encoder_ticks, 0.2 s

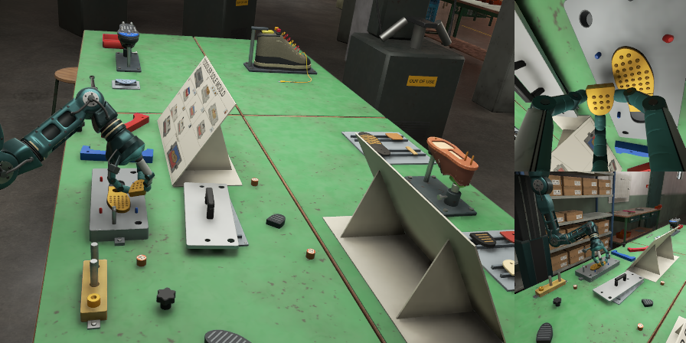R joints -27 3 116 -44 -92 -101, 458 95 83, 33 8 -94, -53 84 -11, 40, tips 0 -30 152, 26 15 152, -22 13 151. Torso joints 773. Base. Camera 204 -1108 746, 40 80 -44, 91 -39 11
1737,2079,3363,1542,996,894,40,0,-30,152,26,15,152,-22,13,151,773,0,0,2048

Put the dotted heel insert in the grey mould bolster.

1680,2134,3319,1557,922,837,26,1,-14,146,11,-4,143,-16,5,147,773,0,0,2048
